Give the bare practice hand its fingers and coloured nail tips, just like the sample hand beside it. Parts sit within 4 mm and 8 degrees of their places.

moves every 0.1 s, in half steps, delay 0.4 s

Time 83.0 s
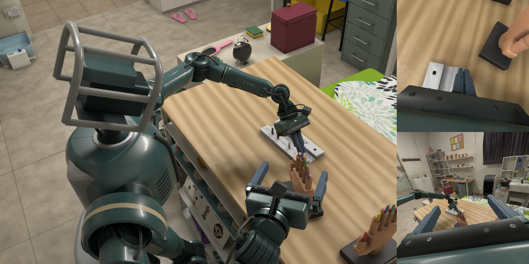C541 R535654396545507589589487456110e458682303 L567754509530581450413501450001e480689557

L461432428500518500500
L461432428500518500500e509472496
L461434428500518500500e512470491
L461434428499518502500e516472489
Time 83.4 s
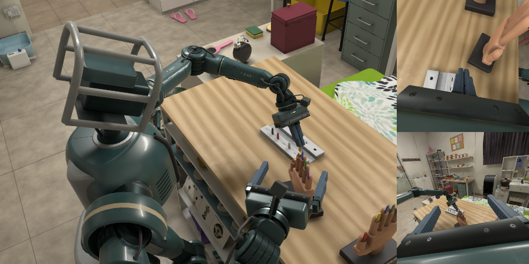C541 R535654396545507589589487456110e458682303 L562739499526581448410501457001e479683559

L460436430499518502500e517476487
L464440435498516499500e518476485
L473454451498512499500
L483470467500510500500
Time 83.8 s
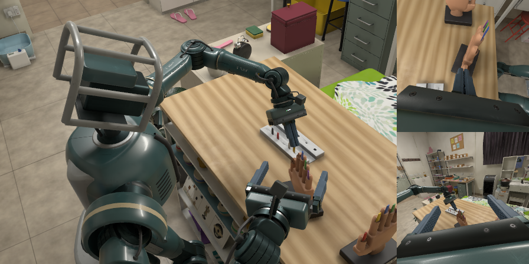C541 R535654396545507589589487456110e458681303 L553724484519581445405501469001e482677557

L492488486
hold
L500498500
hold
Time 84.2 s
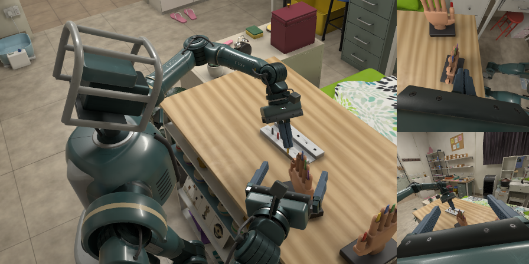C541 R535654396545507589589487456110e458681303 L547713472514581443402501478001e484674555

hold
hold
hold
L512506503
L527512505
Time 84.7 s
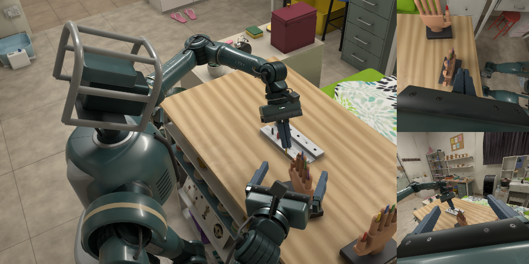C541 R535654396545507589589487456110e458681303 L546711470512581443402501480001e485673554

L536514505
L538514506
L531510507
L523506504
L512506503
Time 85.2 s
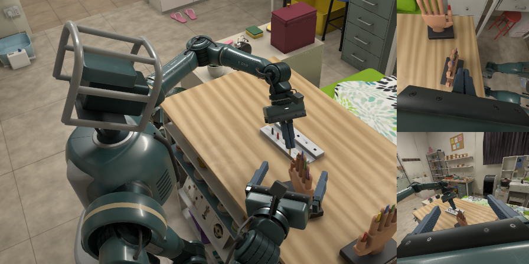C541 R536654396545507589589487456110e458681303 L551713471512581443402501480001e488674552

L503508502
L500510500
L500512500
L498512499
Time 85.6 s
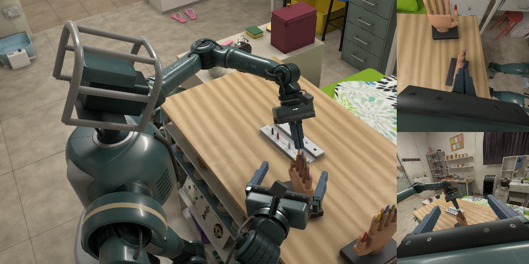C541 R535654396545507589589487456110e458681303 L556715472512581443402501480001e490675550

L497510501
L497506501
hold
hold
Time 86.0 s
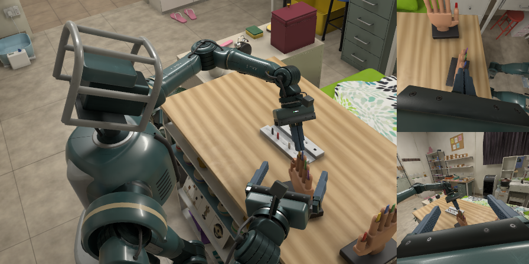C541 R535654396545507589589487456110e458681303 L556717472512581443402501480001e490676550

hold
L500504500
L500508500500500500513
hold
hold
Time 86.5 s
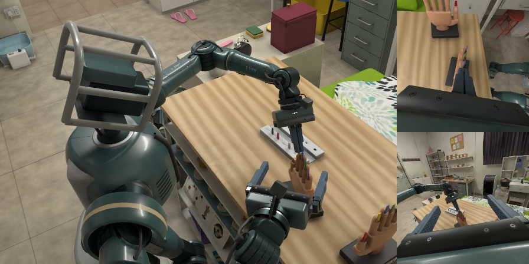C541 R535654396545507589589487456110e458681303 L556718472512581443402501480001e490676550

hold
L501500503500500500514
L500492512500498500500
L498490527499496502500
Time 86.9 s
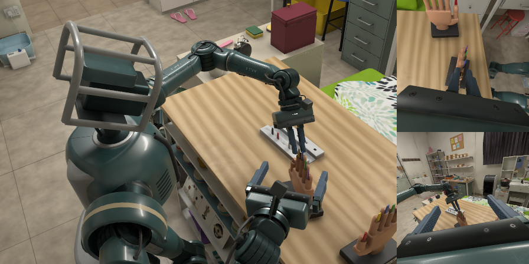C541 R535654396545507589589487456110e458681303 L556719472512581443402501480014e490677550

L496510554500492500500
L495536579500488500500
L494550589500486500500e448514537
L493550591500486500500
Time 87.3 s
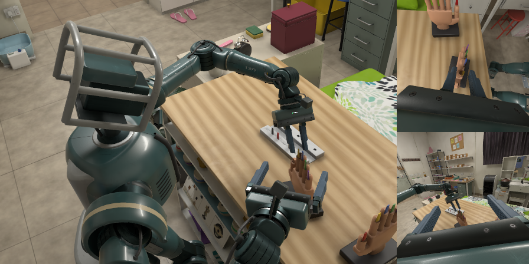C541 R535654396545507589589487456110e458681303 L555718475513581443402501479028e488677552

L494550589502488501500
L493552591502488501500
L494550589500486500500
L494550592500486500500
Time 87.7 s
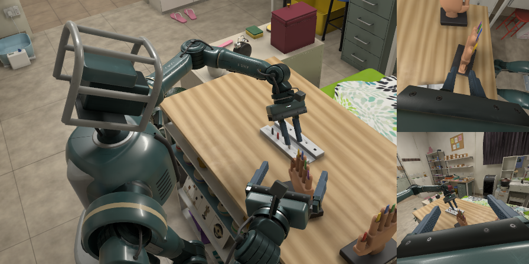C541 R535654396545507589589487456110e458681303 L554727493518581445405501470028e478680560

L494550592502486501500
L494550589502486501500
L493548586500488500500
L494544580500488500500
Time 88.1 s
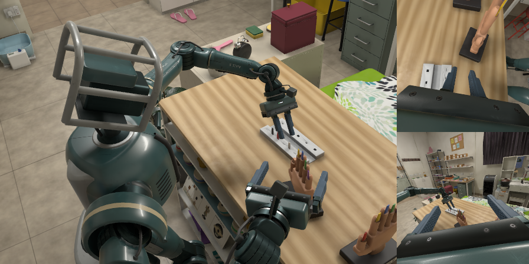C541 R535654396545507589589487456110e458681303 L552738513523581447408501460028e468684565

L497534561502490501500
L498522538
L499510518501498498500
hold
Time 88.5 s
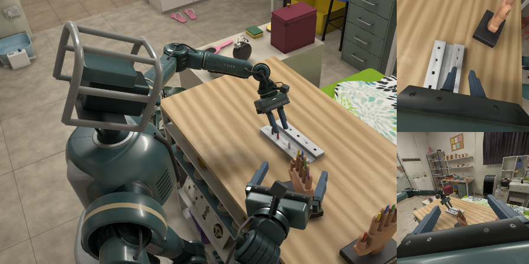C541 R535654396545507589589487456110e458681303 L551749532528582450412500452028e463686567

hold
hold
hold
L500500500
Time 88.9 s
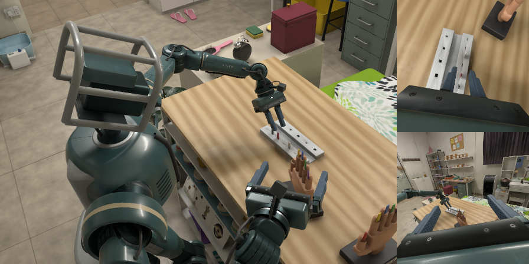C541 R535654396545507589589487456110e458681303 L550752537530582451414501450028e461687567

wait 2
L501520498e508498498
L501538498500500500486
L500538500
L500530500
L500518500
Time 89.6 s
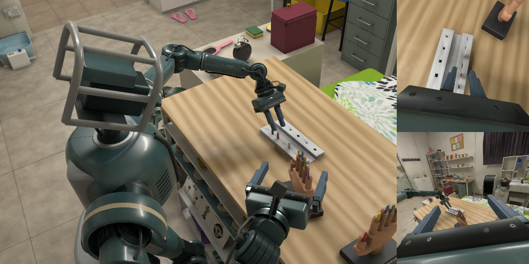C541 R535654396545507589589487456110e458681303 L550753537529582451414501450028e462687567

hold
hold
L500500500500500500486
hold
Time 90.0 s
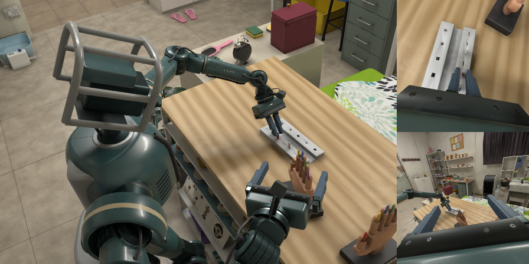C541 R535654396545507589589487456110e458682303 L550760537529582451414501450014e464689566

hold
hold
L500500500
hold
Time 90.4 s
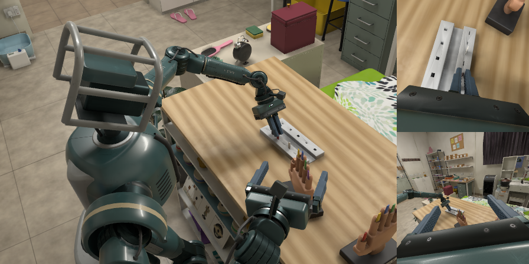C541 R535654396545507589589487456110e458682303 L551760537530582451414501450004e464689566

hold
L500490500
L499480497
L498472487500502500500
L497466470500506500500
L494460443499510502500
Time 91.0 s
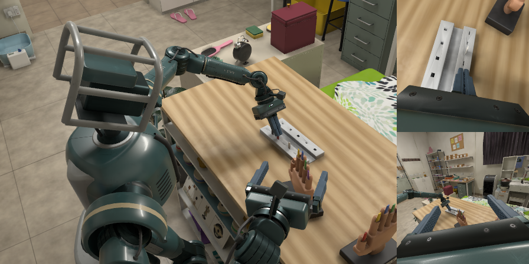C541 R535654396545507589589487456110e458682303 L550760537529582451414501450001e463689566

L491454420500514500500
L490452406500516500500
L487450404500516500500
L489452405500516500500
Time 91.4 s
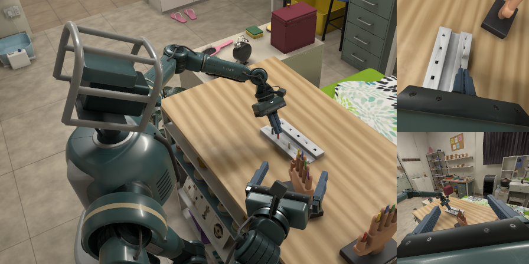C541 R535654396545507589589487456110e458682303 L550753532528582450412501452001e463687567

L489452405500516500500
L489452405499514502500e537482485
L489450405499514502500e538478483
L489452408500516500500
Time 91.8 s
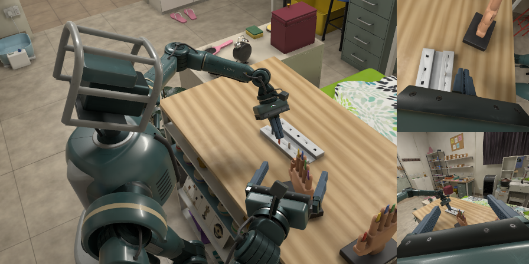C541 R535654396545507589589487456110e458682303 L548742512522582447407501463001e466684565

L490456415500516500500
L492466435498512499500
L495478458498506499500
L496490479
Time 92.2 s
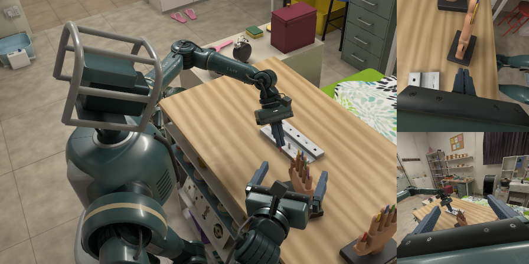C541 R535654396545507589589487456110e458681303 L546732492516582445404501473001e475680561

hold
hold
hold
hold
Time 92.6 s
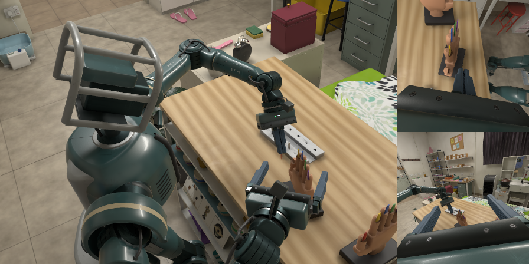C541 R535654396545507589589487456110e458681303 L544725479512582444402501480001e480679558

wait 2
L513506501
L527510505
L535514507
L537514508
L532510505
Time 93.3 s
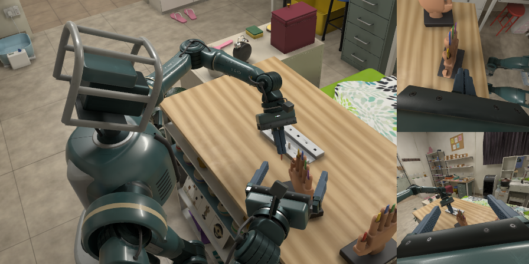C541 R535654396545507589589487456110e458681303 L544725479512582444402501480001e481679558

L523506504
L512508503
L504510500
L500510500
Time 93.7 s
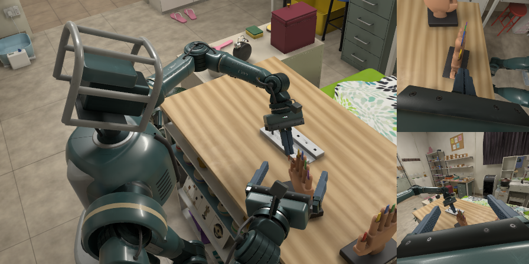C541 R535654396545507589589487456110e458681303 L552728480512582444402501480001e485681555

L500510500
L499510502
L497510501
L498508499
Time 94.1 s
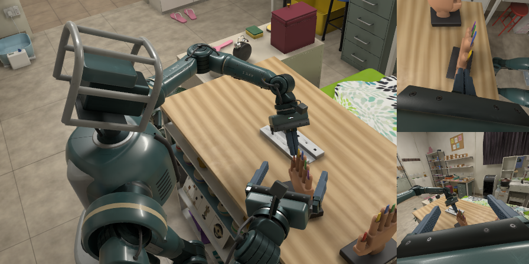C541 R535654396545507589589487456110e458681303 L554730480512582444402501480001e486682554

hold
L500500500
hold
hold
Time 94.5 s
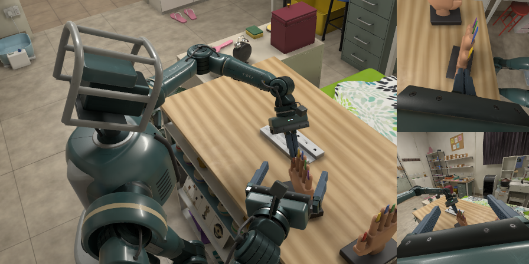C541 R535654396545507589589487456110e458681303 L554732481512582444402501480001e485682554

L500504500
L500508500500500500513
hold
hold
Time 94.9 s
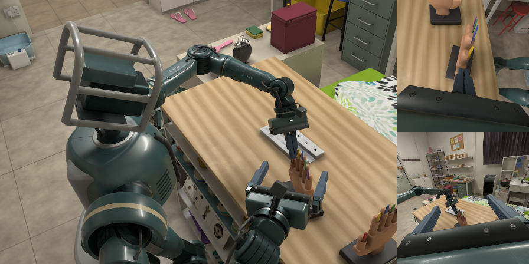C541 R535654396545507589589487456110e458681303 L554732481512582444402501480001e485683554

hold
L500496500500500500536
L496476502
L487452506e491474511
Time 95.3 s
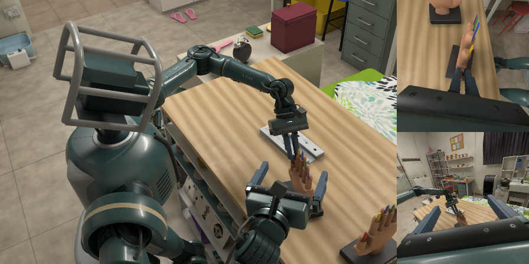C541 R535654396545507589589487456110e458681303 L554733481512582444402501480014e485683554

L465438516
L443432529
L433428535
L431428534
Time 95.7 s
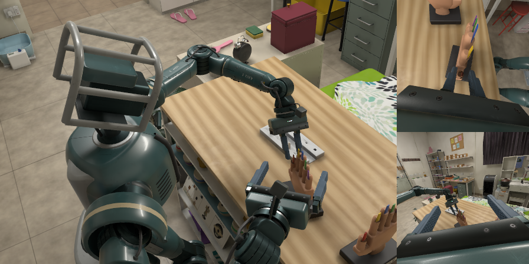C541 R536654396545507589589487456110e458681303 L553730481512582444402501480036e484680555

L434428533
L437434532
L451448524
L468466516
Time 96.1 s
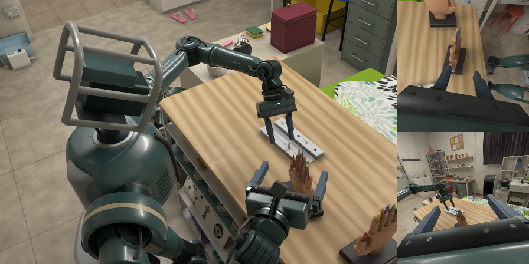C541 R535654396545507589589487456110e458681303 L543717486513582444402501479050e475676561

L484484507
hold
L500500500
hold
